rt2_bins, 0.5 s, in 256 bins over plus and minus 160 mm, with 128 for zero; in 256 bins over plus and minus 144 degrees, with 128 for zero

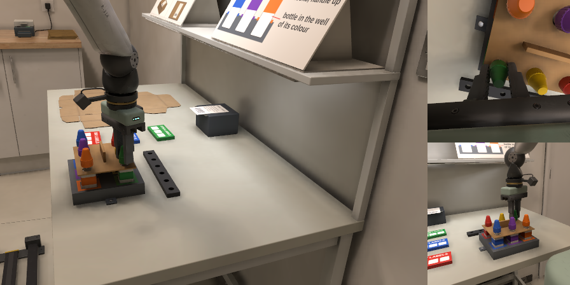R 419 99 91, 0 0 -100, -35 94 0, 25. Base. Camera 292 -695 465, 37 84 -39, 92 -38 5

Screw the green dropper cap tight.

0 128 128 128 128 128 72 210 128 128 128
